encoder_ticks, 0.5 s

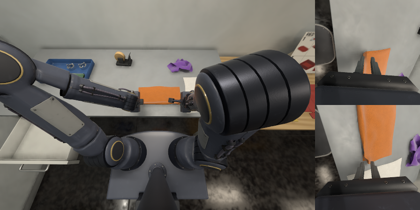R joints -76 37 -69 144 -71 -9 -4, 355 -155 895, 47 0 -88, 88 0 47, 18. L joints -1 23 28 142 -95 39 19, 356 122 898, 47 0 -88, 88 0 47, 18. Torso joints 495. Base. Head 0 63. Camera 34 1 1488, 45 0 -89, 0 -100 0
1184,2472,1262,3689,1244,1944,2001,18,2039,2307,2365,3666,970,2490,2260,18,495,0,0,2048,2047,2765

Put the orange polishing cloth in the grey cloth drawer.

1523,2177,1713,3588,1554,2368,1614,18,2090,2229,2424,3570,1356,2513,1875,18,495,0,0,2048,2047,2765
